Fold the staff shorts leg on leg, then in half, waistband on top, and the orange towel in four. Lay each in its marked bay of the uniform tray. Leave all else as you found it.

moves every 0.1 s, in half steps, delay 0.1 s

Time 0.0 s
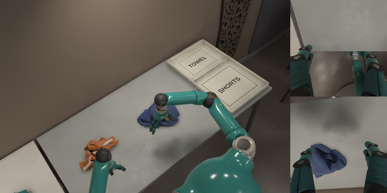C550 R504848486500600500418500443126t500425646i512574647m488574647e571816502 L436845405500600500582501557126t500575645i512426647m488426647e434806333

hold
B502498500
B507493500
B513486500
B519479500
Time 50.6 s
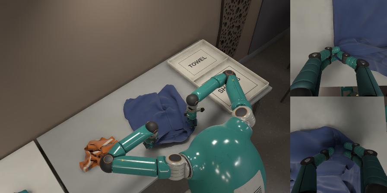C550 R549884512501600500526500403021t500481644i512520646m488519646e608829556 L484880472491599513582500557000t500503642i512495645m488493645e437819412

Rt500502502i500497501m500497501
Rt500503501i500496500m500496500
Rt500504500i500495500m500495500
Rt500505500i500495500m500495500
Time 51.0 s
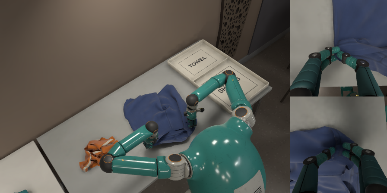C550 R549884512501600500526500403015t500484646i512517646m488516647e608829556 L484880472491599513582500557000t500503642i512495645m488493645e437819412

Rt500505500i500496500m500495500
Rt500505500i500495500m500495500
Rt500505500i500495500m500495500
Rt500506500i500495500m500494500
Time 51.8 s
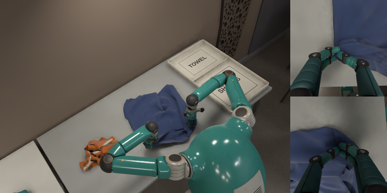C550 R549884512501600500526500403000t500494647i512506647m488508648e608829556 L484880472491599513582500557000t500503642i512495645m488493645e437819412

Rt500503499i500495500m500496498
Rt500506497i500497499m500493497
Rt500517491i500489494m500484492
Rt500526484i500483490m500476488
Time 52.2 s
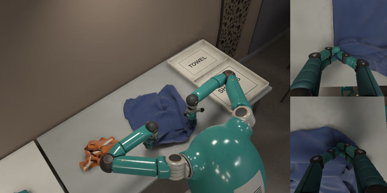C550 R549884512501600500526500403000t500494646i512502646m488508648e608829556 L484880472491599513582500557000t500503642i512495645m488493645e437819412

Rt500530481i500481489m500473486
hold
hold
R500494500
R502486499498502501500t500526483
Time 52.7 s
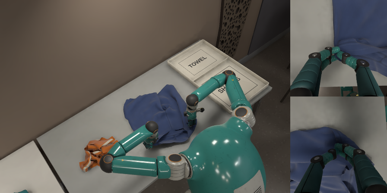C550 R549884512501600500526500403000t500497645i512498644m488508648e608829556 L484880472491599513582500557000t500503642i512495645m488493645e437819412

R503478500498506501500
R504472502500508500500
R507470505500512500500
R508472506500516500500e513474502
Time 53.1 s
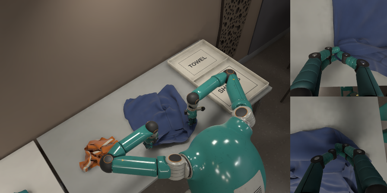C550 R549879512500600500521500402000t500497645i512498644m488508648e610825556 L484880472491599513582500557000t500503642i512495645m488493645e437819412

R512476508500522500500
R516478510500524500500
R518482511500522500500
R515486511500520500500
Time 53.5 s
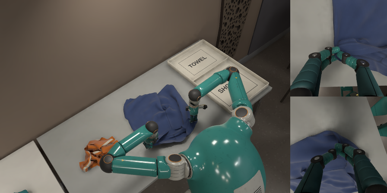C550 R552874514499600500505500400000t500498645i512498644m488508649e615821556 L484880472492599513582500557000t500503642i512495645m488493645e436819412

R514490509499516498500
R509494508499510498500
hold
R501498502
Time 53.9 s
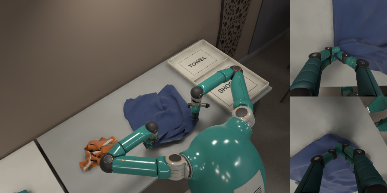C550 R555872515500600499495499400000t500498645i512498644m488508649e618820556 L484880472491599513582500557000t500503642i512495645m488493645e436819412

hold
hold
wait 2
R501496504501506502500 L500492500
R502490509501510504500 L498482501501500502500
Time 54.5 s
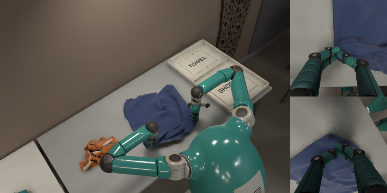C550 R555872516500600499495499400000t500498645i512498644m488508649e618819556 L484879472492599512582500557000t500503642i512495645m488493645e436819412

R505482512502514506500 L498474501503500503500
R508480515502516509500 L498470501503500503500
R506478516502516509500 L497468503503500503500
R503478516502518509500 L498466504504498502500
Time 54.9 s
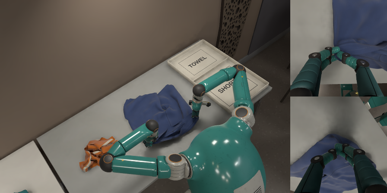C550 R556868519494600501484500401000t500498645i512498644m488508649e624817555 L484874472490598514582500557000t500503642i512495645m488493645e437815411

R502478514502518509500 L498466501
R503478513501516507500 L498468501503500503500
R503478513502516506500 L497468503
R501478513504516507500 L498466504503500503500e500478497
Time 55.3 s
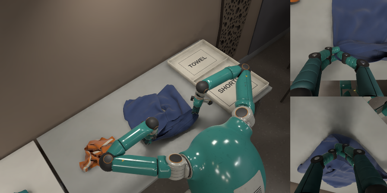C550 R557863522489599504472500404000t500498645i512498644m488508649e629814554 L484866473488598517582500558000t500504642i512495645m488493645e437812411

R499478511504514507500 L497468503e502478499
R501478510502514506500 L498470501503500503500
R501480510502514506500 L498472501
R499482508502512506500 L498474501503500500500
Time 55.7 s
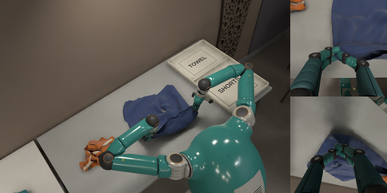C550 R557858524484598508460501408000t500498645i512498644m488508649e632810553 L483859473486597519582500558000t500504642i512495645m488493645e438808411

R500486506501508504500 L498480501503500500500
R500490503500506503500 L498488501
hold
L500498500
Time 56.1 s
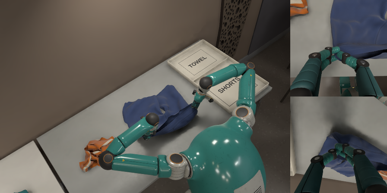C550 R556856525482598509456500410000t500498645i512498644m488508649e633809552 L483856474486597520582500558000t500504642i512495645m488493645e438807410

hold
R500500500
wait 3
R494488508503502503500 L495488510503500503500
R489474518505504506500 L489474518504500505500
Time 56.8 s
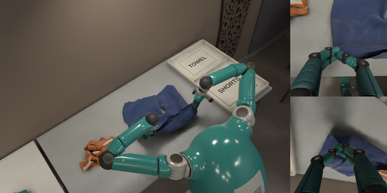C550 R556855526481598510455501411000t500498645i512498644m488508649e633809552 L483855474485597521582500558000t500504642i512495645m488493645e438807411

R484462527505508509500 L483462526507500505500
R480456531505508512500 L480456531510500505500
R477454534508508512500 L477454534509500508500
R477454534509510513500 L477454534509500508500
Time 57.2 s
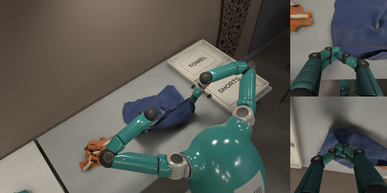C550 R552846533475596515450501413000t500498645i512498644m488508649e633806552 L478846481481595526582500558000t500504642i512495645m488493645e438804412

R477454534509510513500 L478454535509500508500
R477452534508510512500 L478454535511500509500
R477454534508508512500 L478454535511500506500
R475454535508508512500 L477454534511500506500
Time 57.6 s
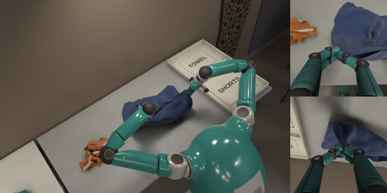C550 R546836540467592523444501417000t500498645i512498644m488507649e632804552 L473836489476591533582500558000t500504642i512495645m488493645e439802415

R476454537508510512500 L475454535509500508500e504484507
R476456537508510512500e493486498 L475454535509500508500
R477456534508508512500 L476454537511500509500
R477454534509506511500 L476454537512500508500
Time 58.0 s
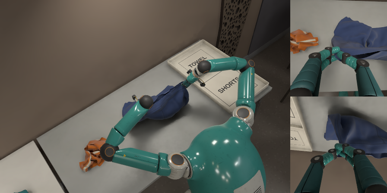C550 R541826548462587530439500421000t500498645i512498644m488507649e630801552 L468826496471587540582500558000t500504642i512495645m488493645e440799418

R475456535509504511500 L475456535512500508500
R475456535509504511500 L475456535511500509500
R475454535509504511500 L475456535509500508500
R476456537509504511500 L476456537511500506500
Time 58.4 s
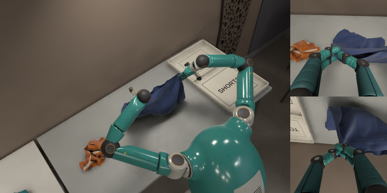C550 R535816556456582537436501423000t500498645i512498644m488507649e626800552 L463816504467582546582500558000t500504642i512495645m488493645e441797422

R475458535509506511500 L476456537512500508500
R475456535509506511500 L475456535511500509500
R474456537508504509500 L474456537511500509500
R474456537509504508500 L475456538512500508500
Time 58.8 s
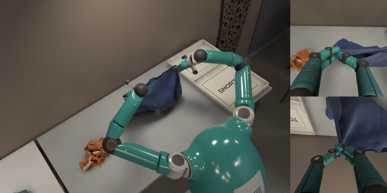C550 R529805565452576544433501425000t500498645i512498644m488507649e621798552 L456805514462576553582500558000t500504642i512495645m488493645e443796426

R474458537511506509500 L475458538511500506500
R475458538509506511500 L474458537511500506500
R475456538509504511500 L474458537511500509500
R474458537509504511500 L475458538511500509500
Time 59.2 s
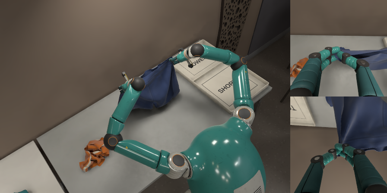C550 R524797573449570550431501428000t500498645i512498644m488507649e616796552 L451797521459570558582500558000t500504642i512495645m488493645e445794430

R474460537509504511500 L475458538512500508500
R474458537509504511500 L475460538512500508500
R474458537509506511500e479484494 L472460538511500509500
R472460538509504511500 L473460539511500509500
